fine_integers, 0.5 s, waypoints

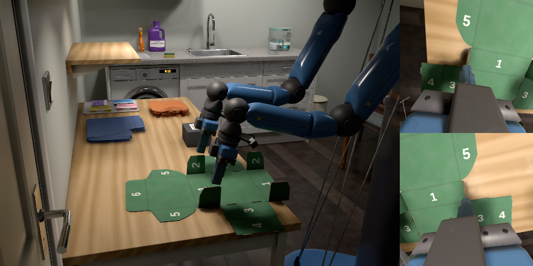R 615 -119 98, 24 -1 -97, -1 -100 0, 0. L 618 127 99, 24 0 -97, -1 -100 0, 0. Base. Camera 880 1118 626, -19 -92 -34, -98 20 1
61543,-11912,9824,31140,-163,3839,0,61840,12716,9900,31183,-198,3766,0,0,0,0

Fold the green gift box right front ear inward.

61914,-11750,9966,29885,6794,3581,4000,56781,9451,8888,30578,-4792,5046,0,-16,-8,-2
